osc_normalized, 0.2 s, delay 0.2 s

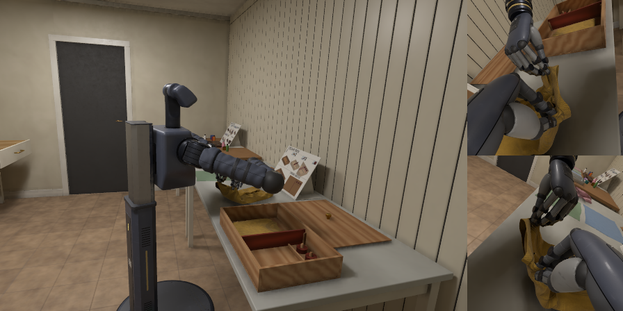R 391 -32 111, -17 24 -96, 30 94 18, 0, tips 16 40 125, 22 53 126, 5 49 126, -13 47 122, -28 49 109. L 379 95 115, -17 -23 -96, -29 94 -18, 0, tips 17 -37 125, 22 -51 126, 9 -52 127, -13 -47 122, -28 -48 110. Base. Camera -450 -1250 605, 55 81 -21, 83 -56 4

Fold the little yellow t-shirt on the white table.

[0.091, -0.002, 0.077, -0.007, 0.012, -0.010, 1.00, 0.000, 0.000, 0.000, 0.000, 0.000, 0.000, 0.000, 0.000, 0.000, 0.000, 0.000, 0.000, 0.000, 0.000, 0.000, 0.096, 0.005, 0.080, 0.016, 0.012, 0.021, 0.99, 0.000, 0.000, 0.000, 0.000, 0.000, 0.000, 0.000, 0.000, 0.000, 0.000, 0.000, 0.000, 0.000, 0.000, 0.000, 0.000, 0.000, 0.000]
